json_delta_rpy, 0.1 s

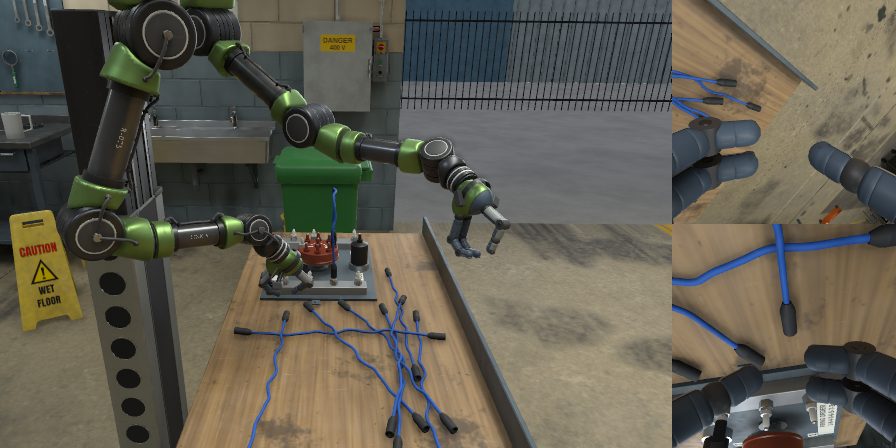R 289 -38 105, -1 38 -93, -100 6 4, 26, tips 0 -22 129, 12 21 130, -12 21 131. L 703 -298 335, 14 -53 -83, 52 -68 52, 30, tips 0 24 130, 12 -23 131, -12 -23 131. Base. Camera 409 -1196 750, 1 93 -36, 100 0 1

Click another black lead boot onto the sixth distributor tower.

{"right": {"position": {"x": -0.5, "y": 1.0, "z": -10.9}, "rotation": {"roll": -0.2, "pitch": 0.3, "yaw": 0.3}}}
